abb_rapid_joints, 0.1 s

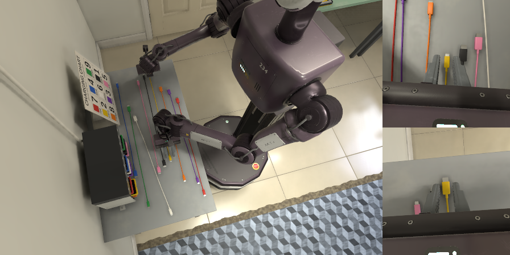R joints -17 28 7 96 -21 -87 123, 341 -473 48, -11 -46 -88, -97 23 0, 21. L joints 28 -6 -62 59 -3 -99 133, 450 -11 49, 12 49 -87, 97 -26 -1, 21. Torso joints 852. Base. Camera 566 312 1255, -21 -30 -93, -88 48 4
T_ROB_R: MoveAbsJ [-16.6,27.7,7.4,95.8,-21.1,-87.1,123.5], vmax, fine, tool0;
T_ROB_R: g_MoveTo 21.3;
T_ROB_L: MoveAbsJ [28.2,-6.2,-61.7,59.4,-2.7,-99.4,133.3], vmax, fine, tool0;
T_ROB_L: g_MoveTo 21.1;
Set_torso [852.4];
Set_base [0.0,0.0,0.0];

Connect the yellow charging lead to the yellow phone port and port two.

T_ROB_R: MoveAbsJ [-16.6,27.3,8.4,96.6,-23.0,-87.9,124.3], vmax, fine, tool0;
T_ROB_L: MoveAbsJ [28.1,-6.0,-60.7,60.4,-5.6,-100.2,135.4], vmax, fine, tool0;
Set_torso [847.9];
Set_base [-0.1,0.1,0.0];
